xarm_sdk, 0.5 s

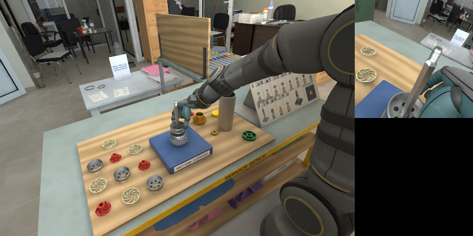R 464 65 901, -2 42 -91, 100 3 -1, 33, tips 12 7 105, 12 67 105, 5 38 52. Base. Camera 7 295 1273, 74 -37 -56, -49 -87 -7
arm.set_servo_cartesian([464.3, 64.8, 901.4, -179.6, -24.9, 91.6])
arm.set_gripper_position(346)
arm.move_thumb(11.6, 6.9, 104.8)
arm.move_index(12.4, 66.7, 105.4)
arm.move_middle(5.3, 37.9, 52.4)
base.move(0.0, 0.0, 0.0)

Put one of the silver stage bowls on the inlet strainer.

arm.set_servo_cartesian([464.3, 64.8, 889.3, -179.6, -24.8, 91.6])
arm.set_gripper_position(192)
arm.move_thumb(11.5, 9.4, 104.8)
arm.move_index(12.0, 64.2, 105.4)
arm.move_middle(5.3, 38.0, 52.3)
base.move(0.0, 0.1, 0.0)
